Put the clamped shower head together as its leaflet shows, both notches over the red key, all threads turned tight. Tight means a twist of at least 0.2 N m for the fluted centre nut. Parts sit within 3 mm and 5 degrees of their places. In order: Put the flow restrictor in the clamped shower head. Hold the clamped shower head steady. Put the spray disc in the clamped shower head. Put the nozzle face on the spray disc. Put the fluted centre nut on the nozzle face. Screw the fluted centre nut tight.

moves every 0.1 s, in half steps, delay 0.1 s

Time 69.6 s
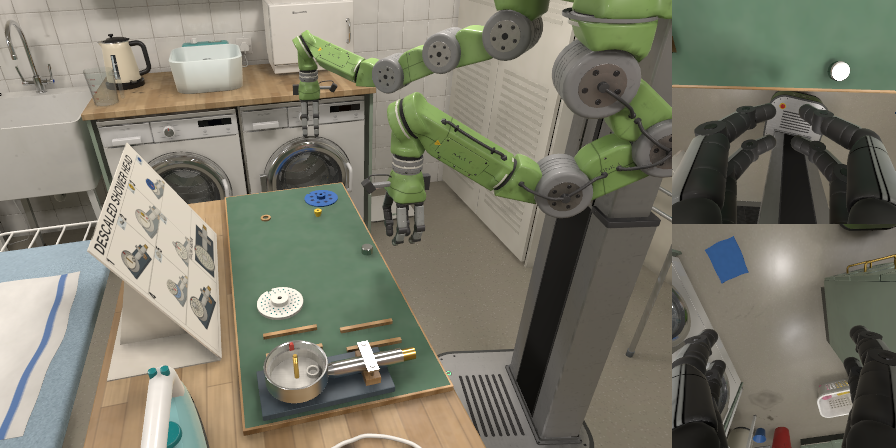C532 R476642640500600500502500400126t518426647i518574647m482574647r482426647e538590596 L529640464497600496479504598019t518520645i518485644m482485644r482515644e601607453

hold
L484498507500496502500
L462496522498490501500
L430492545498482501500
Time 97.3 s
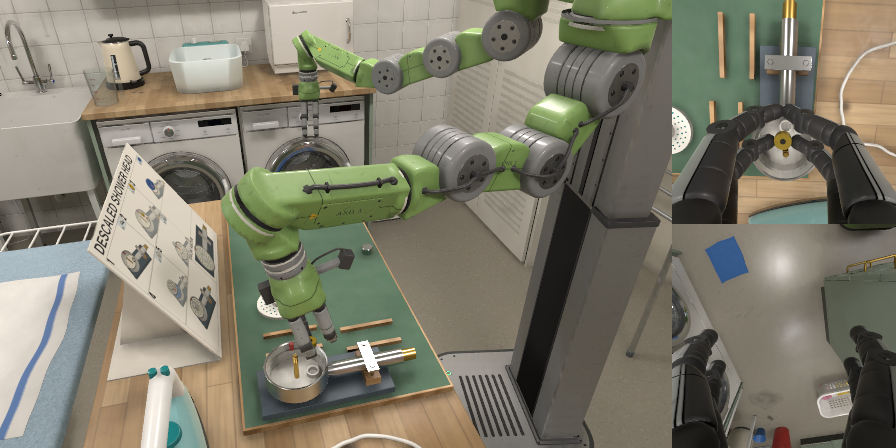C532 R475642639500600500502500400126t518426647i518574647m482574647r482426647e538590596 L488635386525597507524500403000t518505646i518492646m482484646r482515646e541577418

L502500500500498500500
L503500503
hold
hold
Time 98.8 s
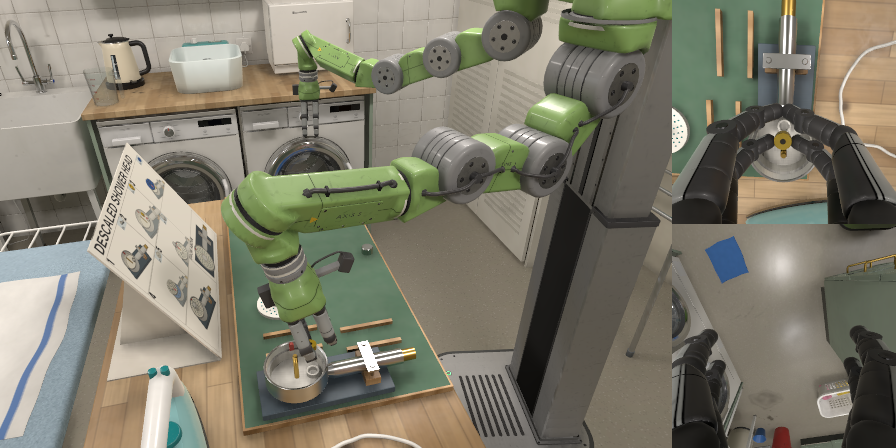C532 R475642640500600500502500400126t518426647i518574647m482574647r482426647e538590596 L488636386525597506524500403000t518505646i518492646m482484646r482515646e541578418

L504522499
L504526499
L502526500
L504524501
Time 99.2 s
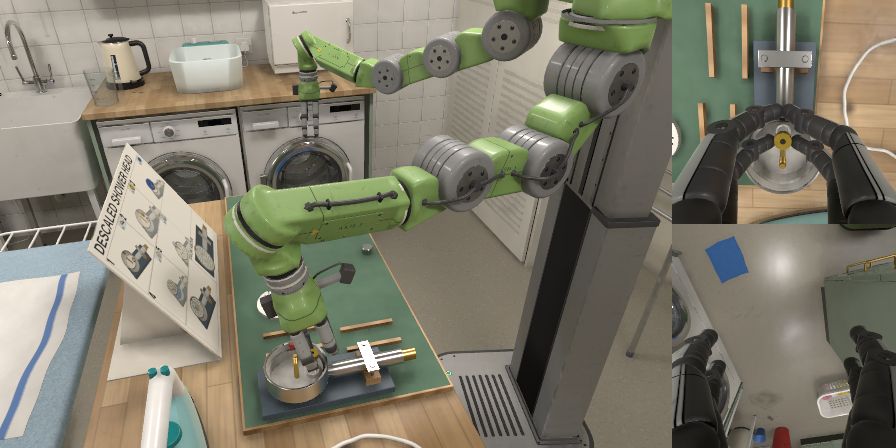C532 R475642640500600500502500400126t518426647i518574647m482574647r482426647e538590596 L488641385525597506523500403000t518505646i518492646m482484646r482515646e541582418

L504520501
L504518499
L502512499
L502506500
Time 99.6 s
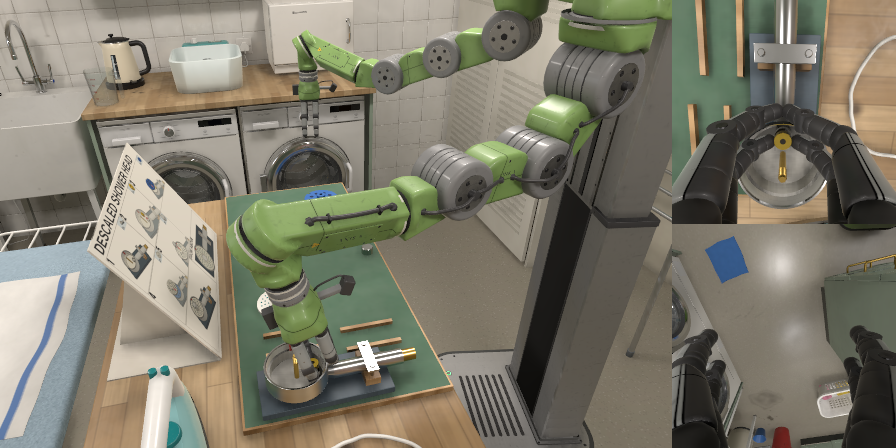C532 R475642640500600500502500400126t518426647i518574647m482574647r482426647e538590596 L488646385525597506523500403000t518505646i518492646m482484646r482515646e541586418

L504502501
hold
Lt500494497i500509496m500510496r500489496
Lt500492496i500512495m500513495r500486495
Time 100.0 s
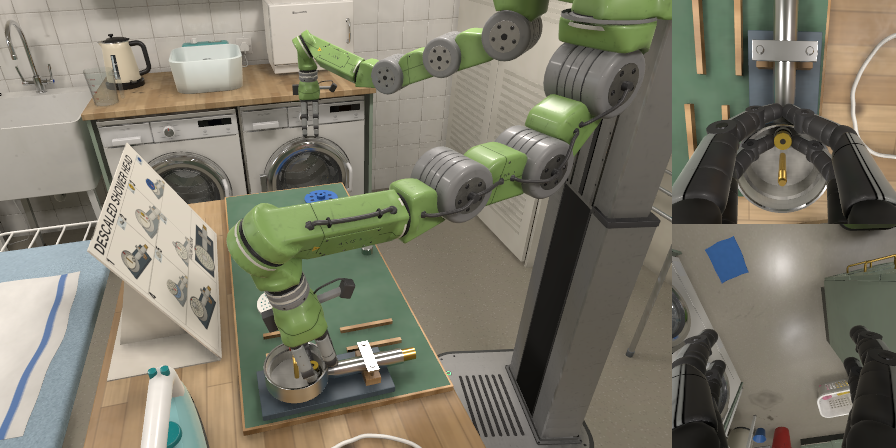C532 R475642640500600500502500400126t518426647i518574647m482574647r482426647e538590596 L488647385525597506523500403000t518505646i518492646m482484646r482515646e541586418

Lt500497498i500507497m500510497r500490496
Lt500506500i500497500m500503499r500498499
Lt500512501i500491501m500499500r500503500
Lt500511501i500490501m500499500r500503500
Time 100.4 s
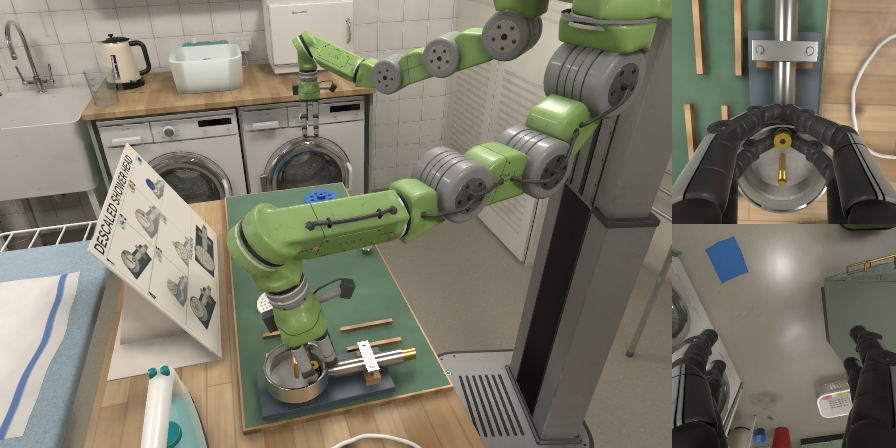C532 R475642640500600500502500400126t518426647i518574647m482574647r482426647e538590596 L488647385525597506523500403000t518506645i518492645m482484646r482514646e541586418

Li500493501m500498500r500503500
hold
Lr500503500
L504496499m500497501r500504501
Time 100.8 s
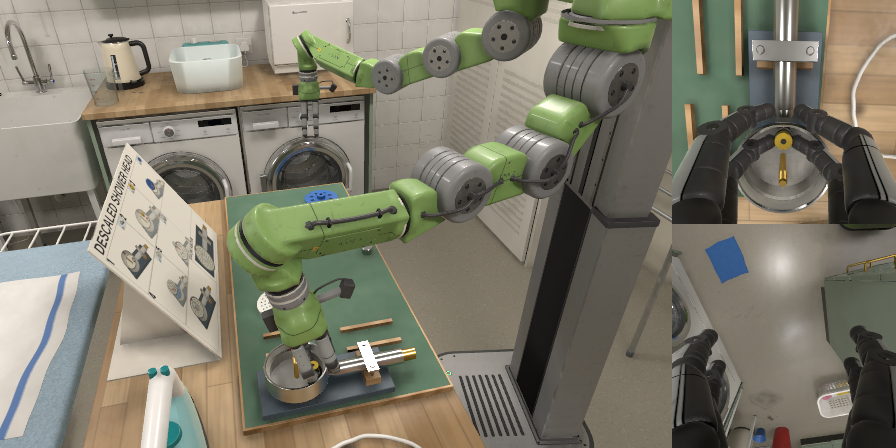C532 R475642640500600500502500400126t518426647i518574647m482574647r482426647e538590596 L488647385525597506523500403017t518517646i518483646m482484646r482515646e541586418

L504484499
L504470501m500497501
L504454507500500502500r500504500
L503446521499500504500m500501500r500500499
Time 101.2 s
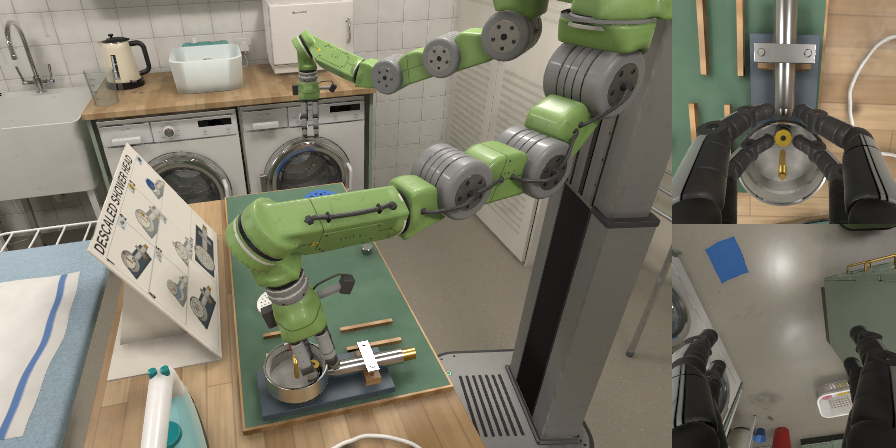C532 R475642640500600500502500400126t518426647i518574647m482574647r482426647e538590596 L488644385525597506523500403018t518517646i518483646m482482647r482518647e541585418

L504454552498500508500
L504470581497500512500r500498500
L502484587497500512500
L503494577498500510500
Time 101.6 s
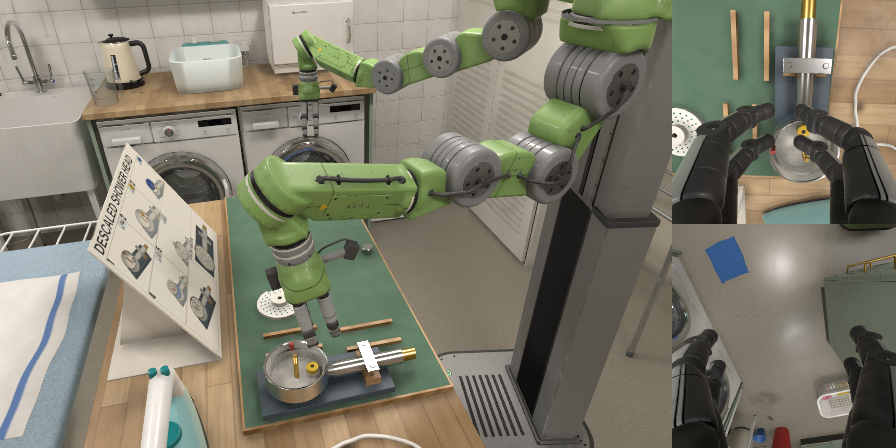C532 R475642639500600500502500400126t518426647i518574647m482574647r482426647e538590596 L488635396518598504523500403018t518517646i518483646m482483647r482518646e547584425

L503506550501500506500e516516528
L502512525501500504500e505508514
Le499504504
L502504500
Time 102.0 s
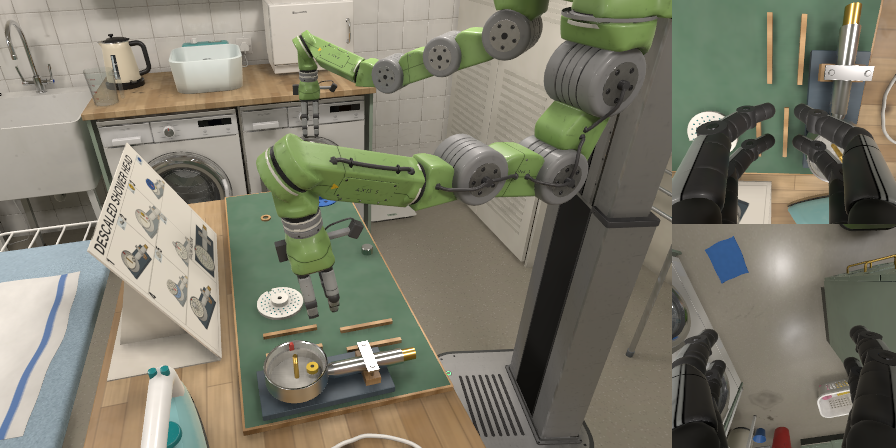C532 R475642640500600500502500400126t518426647i518574647m482574647r482426647e538590596 L488635408512599502523499403018t518517646i518483646m482483647r482517646e552588432

hold
hold
Lt500501500i500499500
Lt500508503i500491503m500492502r500508503
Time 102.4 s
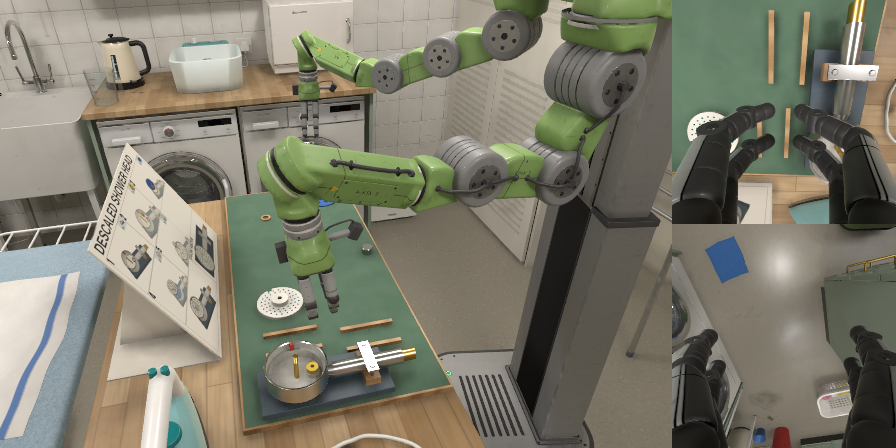C532 R475642640500600500502500400126t518426647i518574647m482574647r482426647e538590596 L488636408512599503523500403018t518517646i518483646m482483647r482517646e552588432

Lt500524505i500473505m500474505r500526505
Lt500542503i500456502m500458502r500544502
Lt500545498i500454497m500455498r500546497
Lt500529496i500468495m500467495r500532495
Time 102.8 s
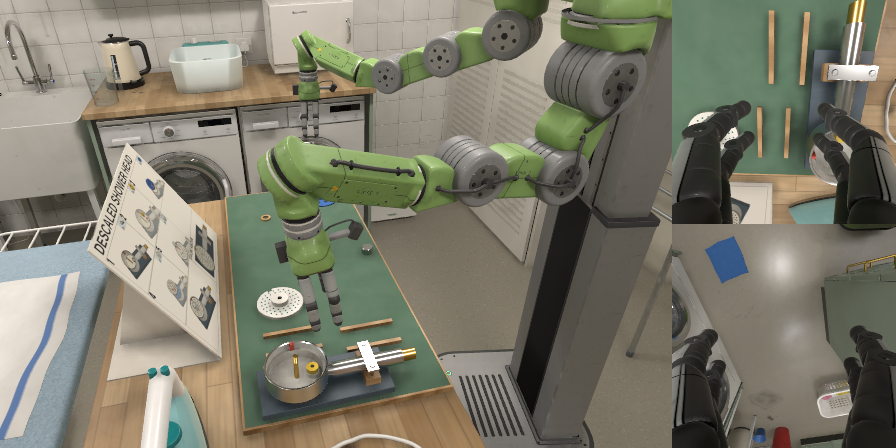C532 R475642640500600500502500400126t518426647i518574647m482574647r482426647e538590596 L488636408512599503523500403085t518551652i518450651m482451652r482550652e552588432

Lt500516496r500516496
Lt500507497r500506498
hold
hold
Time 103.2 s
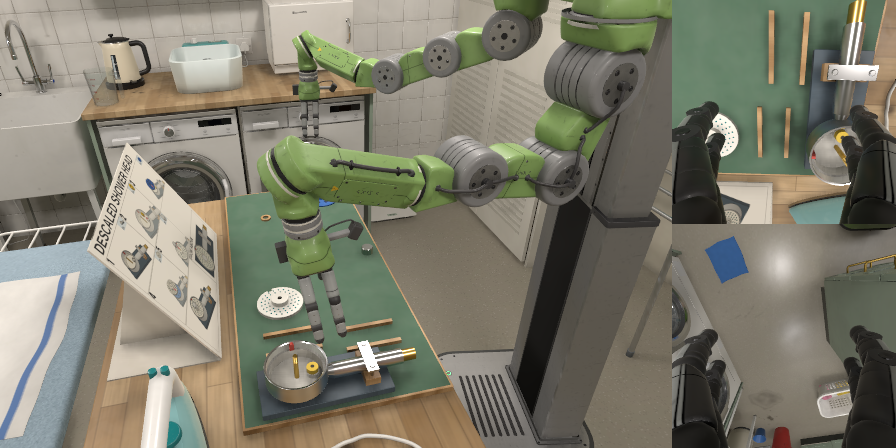C532 R475642640500600500502500400126t518426647i518574647m482574647r482426647e538590596 L488636408512599503523500403126t518574647i518427647m482427647r482573647e552588432

L503498505t500494501i500502500m500502500r500498500
L502498517t500486501i500508500m500508500r500492500
L502498533500500502500i500511500m500511500r500488500
Re498496501 L500498551t500491499i500511499m500510499r500489499e507500524
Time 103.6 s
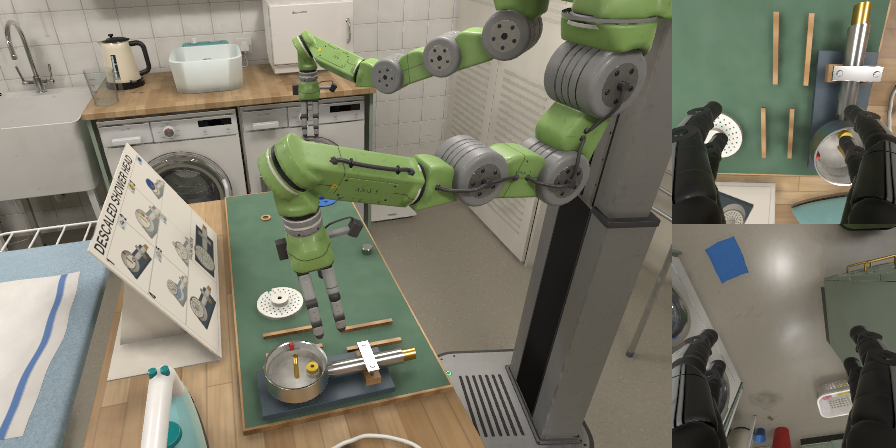C532 R475642640500600500502500400126t518426647i518574647m482574647r482426647e538590596 L488635411512599503523500403116t518565647i518432647m482432647r482568647e552588433

L498496569499500504500t500495499i500510499m500510499r500489499e507500532
L499496582499500504500t500495500i500511500m500511500r500489500e508504537
L500496588499500504500t500495500i500512500m500512500r500487500e509502539
L497496592501500504500t500494500i500512499m500512500r500487498e507502539
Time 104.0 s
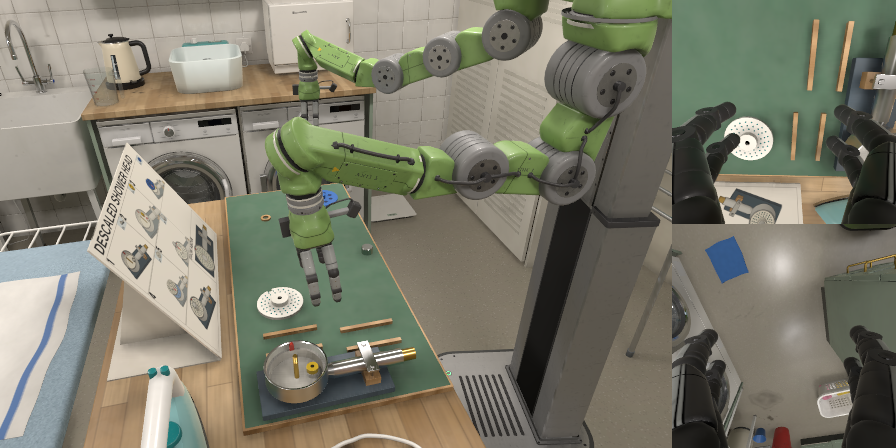C532 R475642640500600500502500400126t518426647i518574647m482574647r482426647e538590596 L487635427509600501523499403094t518557647i518446647m482446647r482553646e555589440

Re498498500 L497498592501500504500t500493500i500512494m500512495r500488493e508500537
L497500590501500504500t500492500i500513489m500512490r500487487e504502536
L499500592501500504500t500492499i500513486m500513485r500488487e502506535
L497500592501500504500t500491495i500511490m500511489r500489491e502508537
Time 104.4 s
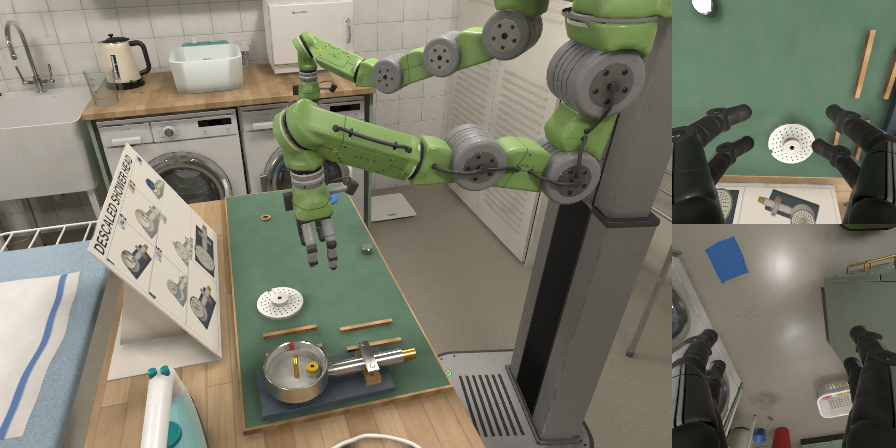C532 R475642640500600500502500400126t518426647i518574647m482574647r482426647e538590596 L486635448506600501523499403068t518548647i518464638m482463640r482535637e557589449

L499502592501500504500t500491491i500508495m500509494r500497496
L499504590499500504500t500490488i500502498m500503498r500498499
L497504590499500506500t500489489i500503499m500503499r500497500
L497506590501500506500t500491493r500497500
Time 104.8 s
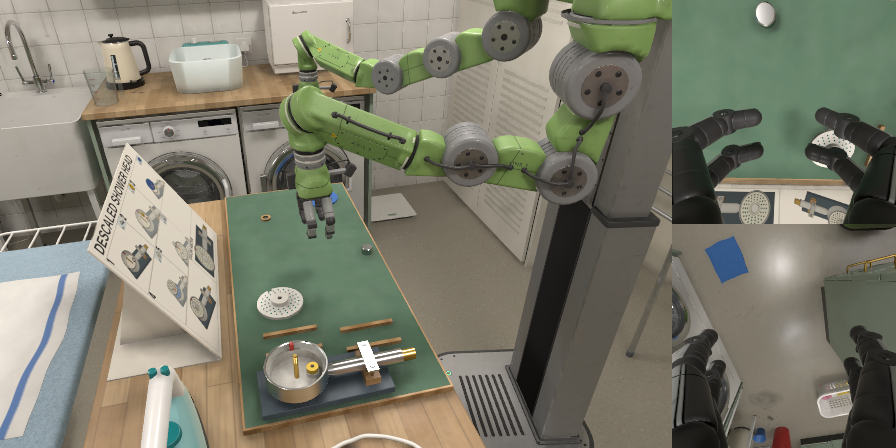C532 R475642640500600500502500400126t518426647i518574647m482574647r482426647e538590596 L485636468503600499523499403046t518534635i518472631m482473631r482529631e558592457

L497508590501500504500t500496500m500503499r500498499
L497508590501500504500t500502503i500506498m500506498r500494498
L499510590501500506500t500500499i500500501m500500501r500499500
L499510590501500506500t500497497i500499501m500498501r500501501
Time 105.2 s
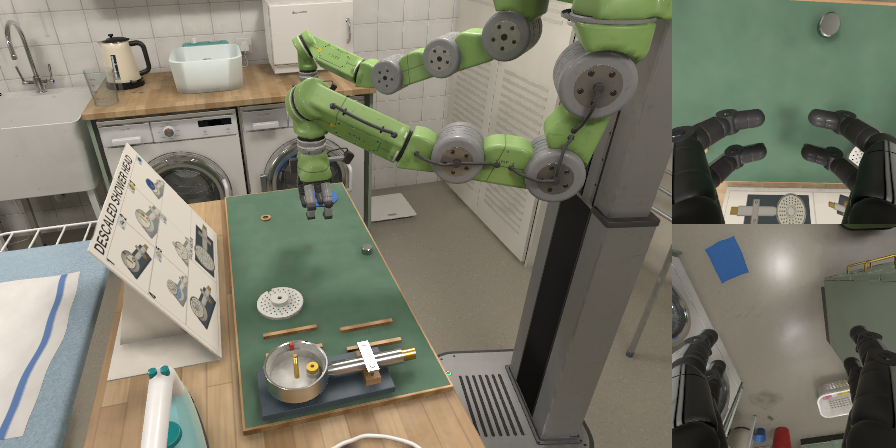C532 R475642640500600500502500400126t518426647i518574647m482574647r482426647e538590596 L483638489500600499523499403037t518530634i518476630m482477629r482524630e556595466

L499512590501500506500
L497512590
L498514588501502504500e487496546
L498516588501502506500
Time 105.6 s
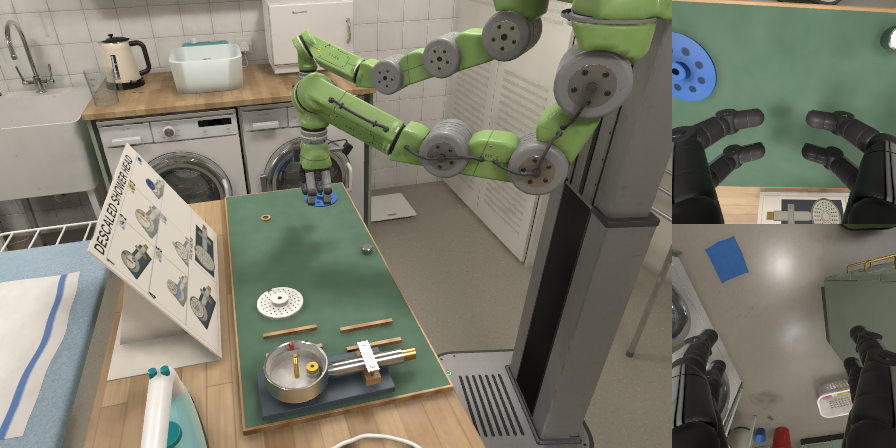C532 R475642640500600500502500400126t518426647i518574647m482574647r482426647e538590596 L482641509497600498523499403036t518526630i518474631m482474631r482526631e553597476

L498516588501500506500
L498514588501500506500
L497514582503500507500
L498514571503500507500
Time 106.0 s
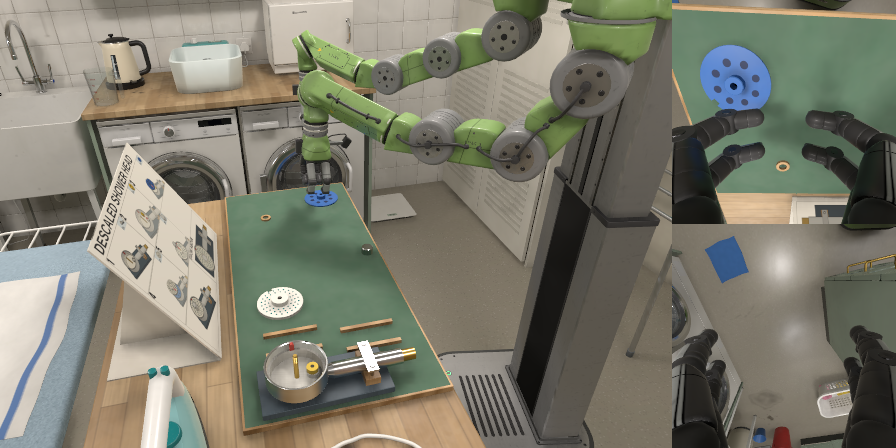C532 R475642640500600500502500400126t518426647i518574647m482574647r482426647e538591596 L481645529493600497523499403036t518526630i518474631m482474631r482526631e550595487

L499512555
L501508541501500504500
L500504527
L501502515
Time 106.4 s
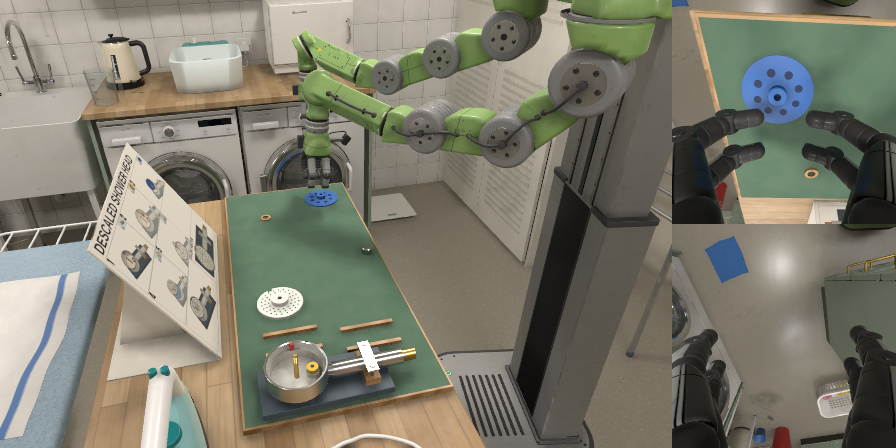C532 R475642640500600500502500400126t518426647i518574647m482574647r482426647e538591596 L481647542490599497523499403036t518526630i518474631m482474631r482526631e548592495

hold
L502498499
hold
hold
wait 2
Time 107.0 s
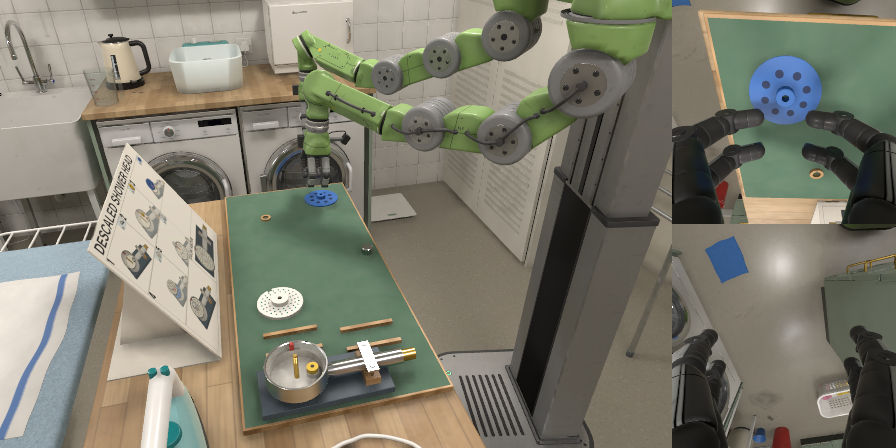C532 R475642640500600500502500400126t518426647i518574647m482574647r482426647e538591596 L480648543490599497523500403036t518526630i518474631m482474631r482526631e548591497

hold
L503498495
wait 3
L503506497
L503516497
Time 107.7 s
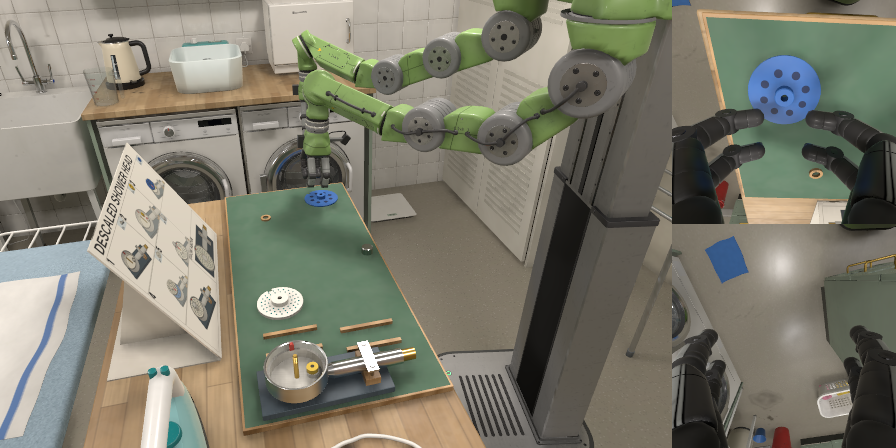C532 R475642640500600500502500400126t518426647i518574647m482574647r482426647e538590596 L480648543490599497523500403036t518526630i518474631m482474631r482526631e548592496

L503526497
L503532497
L503530497
L502522499
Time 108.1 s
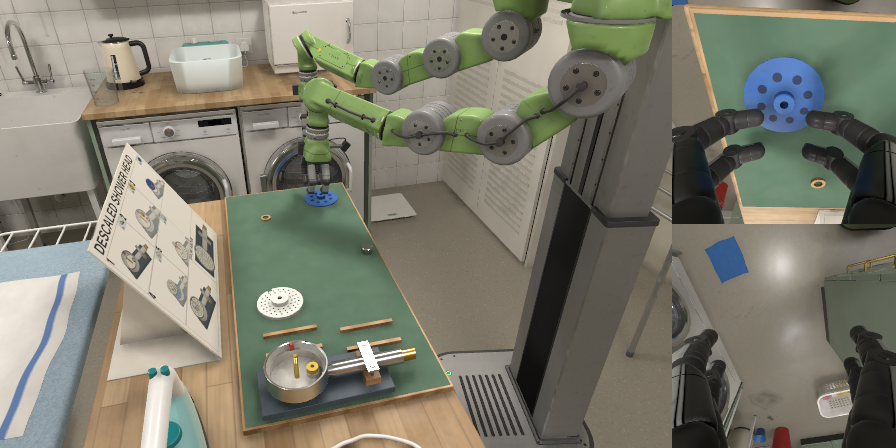C532 R475642640500600500502500400126t518426647i518574647m482574647r482426647e538590596 L480653543490599497523500403036t518526630i518474631m482474631r482526631e548594496

L503516497502500500500
L503512497
hold
hold
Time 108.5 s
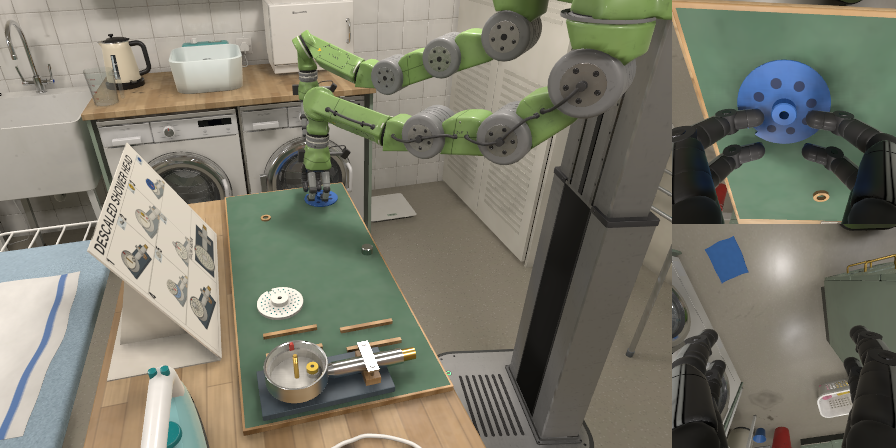C532 R475642640500600500502500400126t518426647i518574647m482574647r482426647e538591596 L480658543490599498523500403036t518526630i518474631m482474631r482526631e548595496

hold
Lt500497500i500503500m500503500r500497500
Lt500495500i500505500m500505500r500495500
Li500505500m500505500r500495500
